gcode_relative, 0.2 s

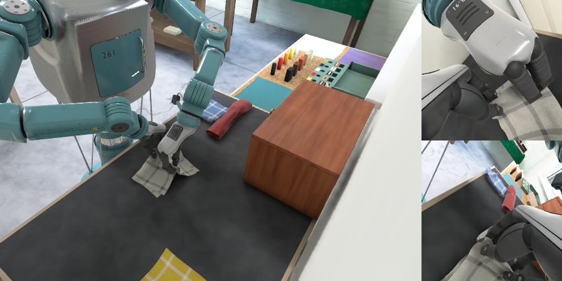R 435 -131 62, 11 0 -99, -3 100 0, 2, tips 15 37 125, 21 57 125, 4 51 126. L 507 -139 62, 5 0 -100, -3 100 0, 1, tips 15 -36 126, 20 -52 126, 4 -52 126. Base. Camera 925 -550 687, -43 61 -67, 78 62 6

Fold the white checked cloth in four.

T1 G91 G1 X-0.3 Y-0.4 Z10.7 A0.3 B0.4 C0.0 S0.0
T2 G91 G1 X0.5 Y0.9 Z10.7 A0.4 B-0.2 C0.0 S0.0
